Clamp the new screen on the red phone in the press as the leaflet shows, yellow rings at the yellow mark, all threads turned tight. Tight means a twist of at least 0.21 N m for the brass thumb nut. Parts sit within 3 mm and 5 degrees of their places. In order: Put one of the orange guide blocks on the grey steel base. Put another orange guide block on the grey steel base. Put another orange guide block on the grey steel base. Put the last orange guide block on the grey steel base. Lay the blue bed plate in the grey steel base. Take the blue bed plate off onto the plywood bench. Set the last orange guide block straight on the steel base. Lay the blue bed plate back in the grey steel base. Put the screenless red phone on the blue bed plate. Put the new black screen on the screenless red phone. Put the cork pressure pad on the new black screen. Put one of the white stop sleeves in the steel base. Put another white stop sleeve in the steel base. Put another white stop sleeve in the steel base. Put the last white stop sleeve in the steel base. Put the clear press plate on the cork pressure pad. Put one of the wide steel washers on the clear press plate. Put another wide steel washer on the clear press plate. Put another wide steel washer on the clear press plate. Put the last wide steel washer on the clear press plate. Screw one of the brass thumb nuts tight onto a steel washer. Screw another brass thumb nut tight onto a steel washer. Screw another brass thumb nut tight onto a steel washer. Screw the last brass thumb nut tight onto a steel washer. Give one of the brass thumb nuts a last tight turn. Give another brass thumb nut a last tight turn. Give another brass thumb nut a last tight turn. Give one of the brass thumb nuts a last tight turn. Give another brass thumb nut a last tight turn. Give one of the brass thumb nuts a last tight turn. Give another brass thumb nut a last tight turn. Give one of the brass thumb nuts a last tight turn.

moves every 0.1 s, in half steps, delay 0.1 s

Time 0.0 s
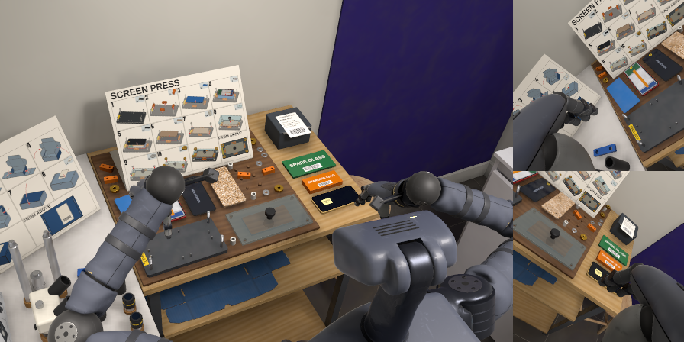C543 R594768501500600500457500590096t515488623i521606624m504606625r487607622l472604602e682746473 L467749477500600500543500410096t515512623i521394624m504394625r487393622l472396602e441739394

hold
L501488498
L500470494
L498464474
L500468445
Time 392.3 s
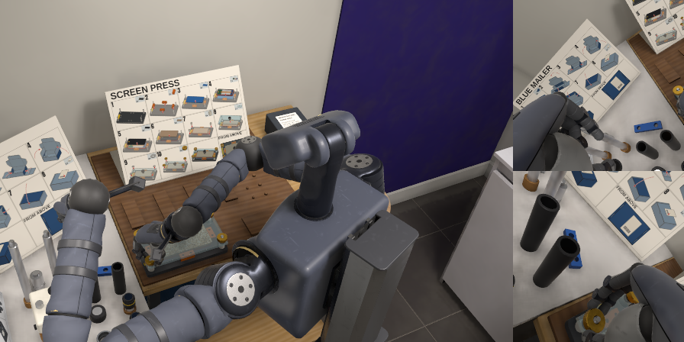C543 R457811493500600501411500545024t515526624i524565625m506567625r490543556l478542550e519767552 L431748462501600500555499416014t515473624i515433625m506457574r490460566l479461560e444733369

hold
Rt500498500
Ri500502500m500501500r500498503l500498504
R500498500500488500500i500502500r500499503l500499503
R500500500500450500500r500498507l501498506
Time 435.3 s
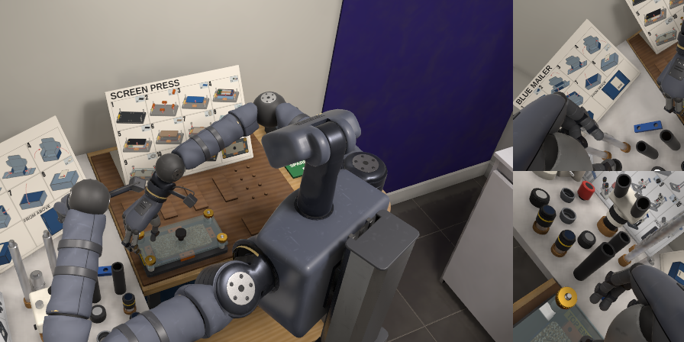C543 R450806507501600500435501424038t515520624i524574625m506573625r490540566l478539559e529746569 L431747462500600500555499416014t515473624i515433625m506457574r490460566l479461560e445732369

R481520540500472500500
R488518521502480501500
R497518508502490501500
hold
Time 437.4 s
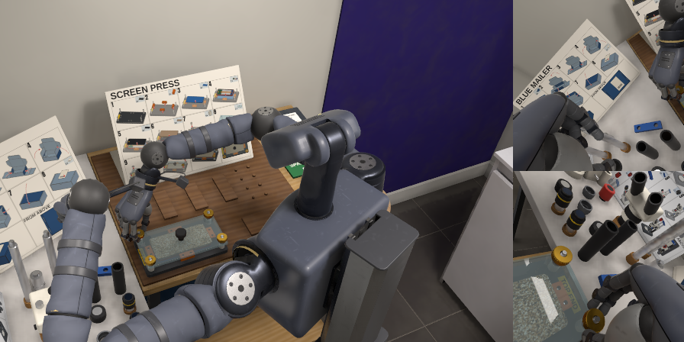C543 R446811515501600500451501413020t515529624i523564625m506564625r490540565l479539558e528752567 L431748462501600500555499416014t515473624i515433625m506457574r490460566l479461560e445733369

R500498500500534500500r500500497
R498498499501550503500m500488495r500500497l500500498e518464519
R498498499501556503500t505525491i498488496m500487495l500500498
R497498501499544502500t507529489i498488496m500485494r500500497l500500498
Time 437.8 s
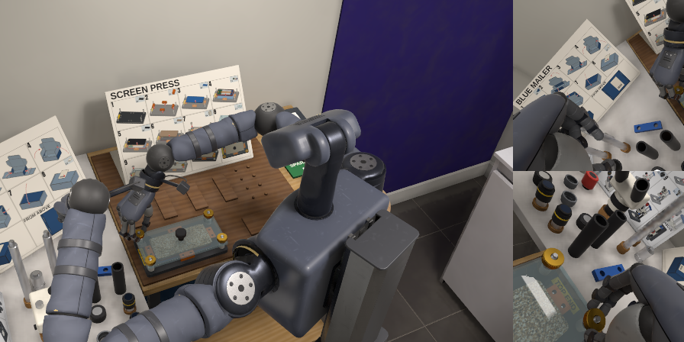C543 R447811515500600501430501429019t511529624i524562625m506565625r491540561l479540556e531746570 L431747462500600500555499416014t515473624i515433625m506457574r490460566l479461560e445732369

R497498501500522500500t510532487i497487495m499483492l500501498
R497498501500508500500r499500497l500501498
Rt512532487m498482492r499501498l500501498
Rr500501498l500501498
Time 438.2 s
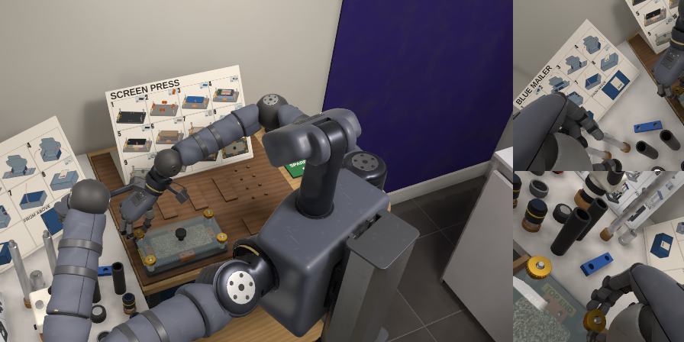C543 R447811515500600500420500440018t509530624i524561624m507564625r490540558l479541553e531744571 L431748462500600500555499416014t515473624i515433625m506457574r490460566l479461560e445732369

R500500500500500500500
Rt513533486r500501499
hold
hold
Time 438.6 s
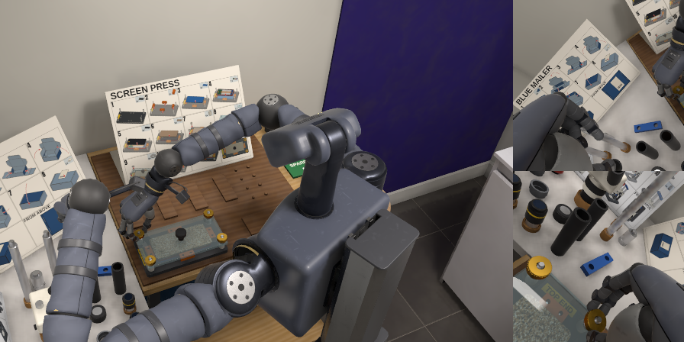C543 R447811515500600500420500440018t510530624i524561624m506565625r490542557l478542551e531744571 L431748462500600500555499416014t515473624i515433625m506457574r490460566l479461560e445732369

Rt509520494i498492498m500489496
R497498501t501503499i500499499m500498499
R496498502t500499500i500501500m500501500
Rt500498500i500502500m499502500
Rt500497500i500503500m500504500
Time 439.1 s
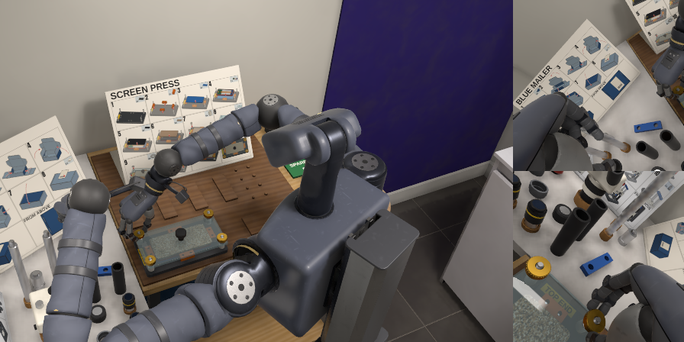C543 R446811515500600500420500440023t509527624i524564625m506566625r490542557l478542551e531744571 L431748462500600500555499416014t515473624i515433625m506457574r490460566l479461560e445732369

Rt501494500i500506500m500506500r500499502l500499501
Rt503492500i500510500m500506500r500498503l500498504
Rt504495501i499508501r500499506l500499503
Rt504498501i499504501m500502500l501498503
